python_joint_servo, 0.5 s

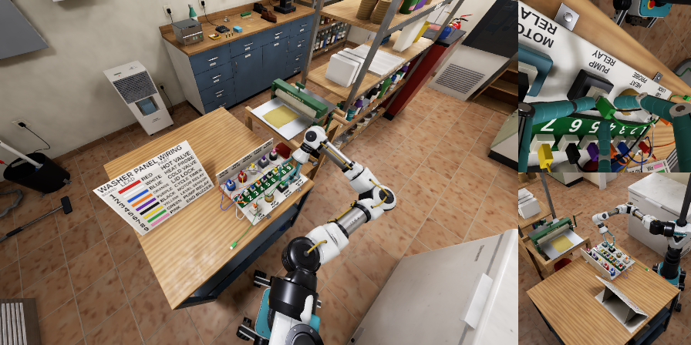R joints 106 134 -80 108 127 -98 -78, 208 -591 75, 30 50 -81, 40 70 59, 27, tips 0 -20 199, 18 9 199, -17 10 199. Torso joints 195. Base. Head -71 56. Camera 177 -79 902, 18 -53 -83, -95 -32 0
arm.servo_j([1.855, 2.335, -1.390, 1.894, 2.220, -1.711, -1.369])
arm.gripper.move(0.027)
arm.move_thumb(0.000, -0.020, 0.199)
arm.move_index(0.018, 0.009, 0.199)
arm.move_middle(-0.017, 0.010, 0.199)
torso.move(0.195)
base.move(0.000, 0.000, 0.000)
head.move(-1.246, 0.975)

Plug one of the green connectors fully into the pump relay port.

arm.servo_j([1.673, 2.309, -1.190, 2.262, 1.905, -1.708, -1.044])
arm.gripper.move(0.028)
arm.move_index(0.018, 0.010, 0.199)
arm.move_middle(-0.018, 0.010, 0.199)
